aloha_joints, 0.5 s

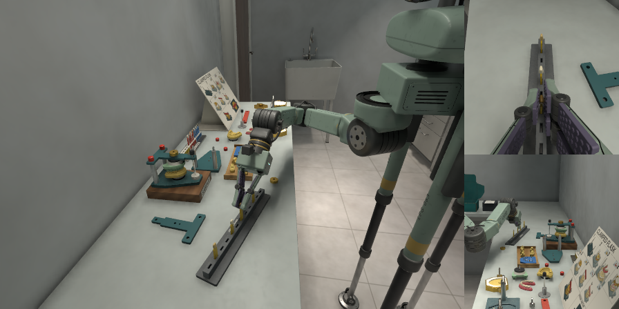R joints 63 80 -79 142 -88 57 1, 561 212 84, 16 73 -67, 98 -21 0, 6. Torso joints 592. Base. Camera 427 691 503, 26 -84 -48, -96 -27 -5
[1.095, 1.395, -1.370, 2.480, -1.538, 0.994, 0.021, 0.05, 0.592, 0.000, 0.000, 0.000]

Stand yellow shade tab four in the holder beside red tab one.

[1.035, 1.554, -1.070, 2.377, -1.293, 1.090, 0.108, 0.00, 0.592, 0.000, 0.000, 0.000]
